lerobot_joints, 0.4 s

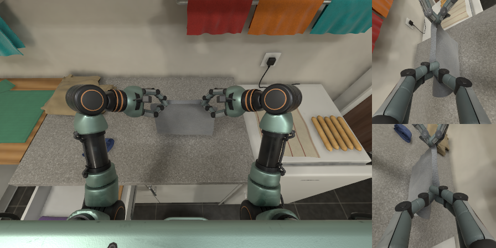R joints 10 -6 129 36 -101 4, 497 -69 398, 46 65 -60, 79 1 62, 0, tips 0 -7 145, 12 -1 145, -12 8 146. L joints 10 -3 129 39 -100 6, 497 78 399, 47 -65 -60, -79 0 -62, 0, tips 0 5 145, 12 2 144, -12 -8 147. Torso joints 840. Base. Head 0 56. Camera 124 0 829, 56 0 -83, 0 -100 0
{"right_j1.pos": 10.4, "right_j2.pos": -6.2, "right_j3.pos": 128.8, "right_j4.pos": 35.9, "right_j5.pos": -101.1, "right_j6.pos": 4.0, "right_grip.pos": 0, "right_thumb_x.pos": 0.0, "right_thumb_y.pos": -6.8, "right_thumb_z.pos": 145.3, "right_index_x.pos": 11.5, "right_index_y.pos": -1.2, "right_index_z.pos": 144.6, "right_middle_x.pos": -11.5, "right_middle_y.pos": 8.1, "right_middle_z.pos": 146.2, "left_j1.pos": 10.3, "left_j2.pos": -2.8, "left_j3.pos": 129.3, "left_j4.pos": 38.8, "left_j5.pos": -99.6, "left_j6.pos": 6.0, "left_grip.pos": 0, "left_thumb_x.pos": 0.0, "left_thumb_y.pos": 5.4, "left_thumb_z.pos": 145.2, "left_index_x.pos": 11.5, "left_index_y.pos": 2.4, "left_index_z.pos": 144.3, "left_middle_x.pos": -11.5, "left_middle_y.pos": -7.9, "left_middle_z.pos": 146.6, "t1.pos": 839.9, "forward.pos": 0.0, "left.pos": 0.0, "turn_left.pos": 0.0, "pan.pos": 0.0, "tilt.pos": 56.1}

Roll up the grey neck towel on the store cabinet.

{"right_j1.pos": 15.3, "right_j2.pos": -7.3, "right_j3.pos": 126.8, "right_j4.pos": 34.0, "right_j5.pos": -103.5, "right_j6.pos": 5.4, "right_grip.pos": 0, "right_thumb_x.pos": 0.0, "right_thumb_y.pos": 9.3, "right_thumb_z.pos": 136.5, "right_index_x.pos": 11.5, "right_index_y.pos": -8.3, "right_index_z.pos": 140.5, "right_middle_x.pos": -11.5, "right_middle_y.pos": -4.0, "right_middle_z.pos": 140.9, "left_j1.pos": 15.3, "left_j2.pos": -3.2, "left_j3.pos": 127.2, "left_j4.pos": 37.7, "left_j5.pos": -102.1, "left_j6.pos": 7.7, "left_grip.pos": 0, "left_thumb_x.pos": 0.0, "left_thumb_y.pos": -10.3, "left_thumb_z.pos": 136.7, "left_index_x.pos": 11.5, "left_index_y.pos": 8.8, "left_index_z.pos": 140.9, "left_middle_x.pos": -11.5, "left_middle_y.pos": 6.0, "left_middle_z.pos": 140.8, "t1.pos": 839.9, "forward.pos": -0.1, "left.pos": 0.0, "turn_left.pos": 0.0, "pan.pos": 0.0, "tilt.pos": 56.1}
